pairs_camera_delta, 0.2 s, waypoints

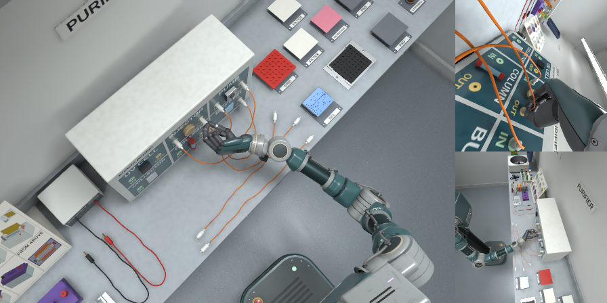R -58 -74 1359, -69 -70 19, -72 64 -26, 0, tips 14 36 124, 21 54 125, 4 50 121, -10 40 66, -22 39 60. Base. Camera 1483, 1 -28 -96

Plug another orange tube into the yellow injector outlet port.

position x=+2 y=+3 z=-3 rotation rx=+0.0 ry=+0.2 rz=-0.1 grip=+30 thumb thumb_x=+1 thumb_y=-33 thumb_z=+1 index index_x=-5 index_y=+36 index_z=+1 middle middle_x=+2 middle_y=-10 middle_z=-21 ring ring_x=+0 ring_y=+1 ring_z=+0 little little_x=+1 little_y=+0 little_z=+0 | base forward=+0 left=+0 turn_left=+0.0
